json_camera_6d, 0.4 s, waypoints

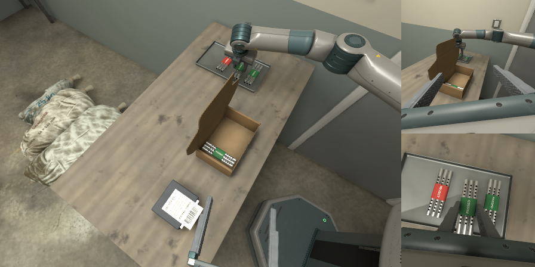R 192 -324 930, 19 7 98, 87 44 -20, 42. L 87 169 426, 27 -73 63, 95 10 -30, 128. Base. Camera 1607, 2 -43 -90
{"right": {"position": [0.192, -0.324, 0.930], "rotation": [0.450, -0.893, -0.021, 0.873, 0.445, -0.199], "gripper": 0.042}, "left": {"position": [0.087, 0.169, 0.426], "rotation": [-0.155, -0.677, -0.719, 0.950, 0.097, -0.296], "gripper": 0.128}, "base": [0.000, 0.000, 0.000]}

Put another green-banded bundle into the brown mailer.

{"right": {"position": [0.219, -0.253, 0.820], "rotation": [0.054, -0.998, 0.022, 0.999, 0.053, -0.008], "gripper": 0.032}, "left": {"position": [0.087, 0.169, 0.426], "rotation": [-0.154, -0.678, -0.719, 0.951, 0.097, -0.295], "gripper": 0.128}, "base": [0.000, 0.000, 0.000]}
